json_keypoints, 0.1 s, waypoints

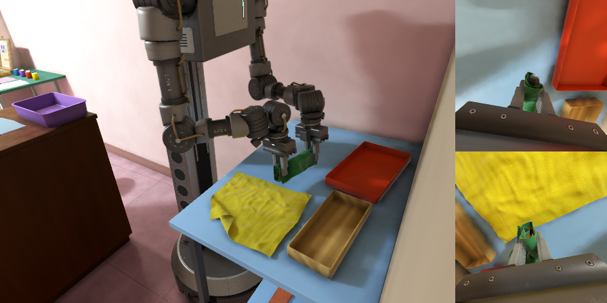R 354 -98 75, 13 -5 -99, -92 36 -14, 20. L 421 42 73, 13 -5 -99, 92 -37 14, 22. Base. Camera 643 -876 623, -47 73 -49, 86 51 -7
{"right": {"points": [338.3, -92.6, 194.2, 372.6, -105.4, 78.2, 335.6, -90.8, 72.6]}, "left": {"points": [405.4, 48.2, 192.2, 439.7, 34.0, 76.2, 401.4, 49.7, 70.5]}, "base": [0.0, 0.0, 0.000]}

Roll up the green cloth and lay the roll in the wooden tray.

{"right": {"points": [335.2, -91.4, 194.4, 361.2, -100.8, 77.2, 342.8, -93.4, 74.2]}, "left": {"points": [405.8, 48.7, 193.6, 437.2, 35.6, 77.3, 406.3, 48.1, 72.5]}, "base": [0.0, 0.0, -0.009]}
